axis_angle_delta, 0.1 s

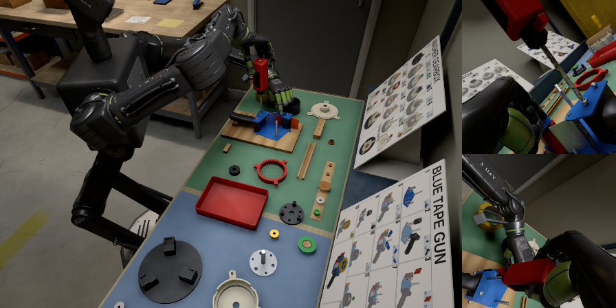R 485 132 270, 22 -18 -96, 65 76 1, 36, tips 15 20 124, 20 70 125, 4 71 125, -12 71 122, -27 86 110. L 571 117 79, 16 -63 -76, -18 73 -65, 0, tips 21 -44 80, 17 -50 125, 6 -43 75, -10 -40 66, -22 -39 60. Base. Camera 403 -824 799, -3 71 -70, 100 -3 -7

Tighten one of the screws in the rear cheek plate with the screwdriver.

right position: 0.0 0.0 -0.3; rotation: -0.73 -0.68 0.06 0.1; gripper: 2.0; thumb: 0.2 4.4 -1.9; index: -0.1 -2.5 -0.8; middle: 0.0 -1.4 -0.5; ring: 0.0 -0.7 -0.2; little: -0.1 0.0 0.0
left position: -0.2 0.1 -0.6; rotation: 0.91 0.40 -0.09 0.5; thumb: 0.0 0.0 0.0; index: 0.1 1.1 -0.4; middle: 0.0 0.0 0.0; ring: 0.0 0.0 0.0; little: 0.0 0.0 0.0
base: 0.0 0.0 0.0
